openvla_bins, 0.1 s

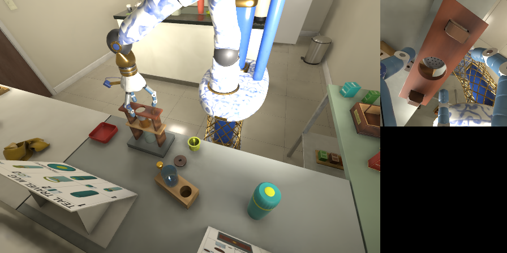R -208 -88 712, 4 69 72, 36 -68 63, 91, tips 0 -54 147, 46 27 146, -46 27 146. Base. Camera 679, -5 -68 -73

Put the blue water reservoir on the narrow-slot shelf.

129 123 119 125 122 128 165 128 128 128 128 128 128 128 128 128 128 128 128
